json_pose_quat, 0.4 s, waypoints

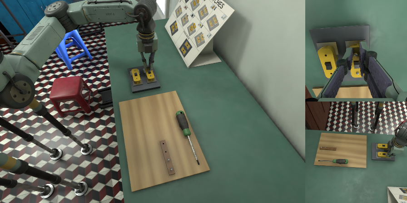R 683 218 56, -1 -1 -100, 100 5 -1, 13. Camera 651 -358 552, 5 58 -81, 99 -11 -2
{"arm": {"position": [0.683, 0.218, 0.056], "rotation": [0.001, 0.689, 0.724, -0.007], "gripper": 0.013}}

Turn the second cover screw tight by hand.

{"arm": {"position": [0.677, 0.215, 0.056], "rotation": [-0.002, 0.284, 0.959, -0.006], "gripper": 0.012}}
